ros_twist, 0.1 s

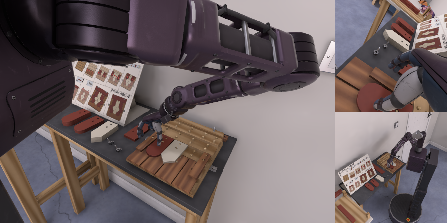R 343 -154 71, -11 4 -99, 40 92 -1, 63, tips 12 1 104, 20 77 106, 5 77 105, -8 33 55, -17 33 50. Base. Camera -153 -272 475, 86 11 -50, 16 -98 6

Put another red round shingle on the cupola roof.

twist: {linear: {x: 0.067, y: 0.229, z: 0.007}, angular: {x: -0.01, y: -0.06, z: -0.01}}
gripper: {position: 0.063}
thumb: {thumb_x: 0.000, thumb_y: 0.000, thumb_z: 0.000}
index: {index_x: 0.000, index_y: 0.000, index_z: 0.000}
middle: {middle_x: 0.000, middle_y: 0.000, middle_z: 0.000}
ring: {ring_x: 0.000, ring_y: 0.000, ring_z: 0.000}
little: {little_x: 0.000, little_y: 0.000, little_z: 0.000}
cmd_vel: {linear: {x: 0.000, y: 0.000}, angular: {z: 0.00}}
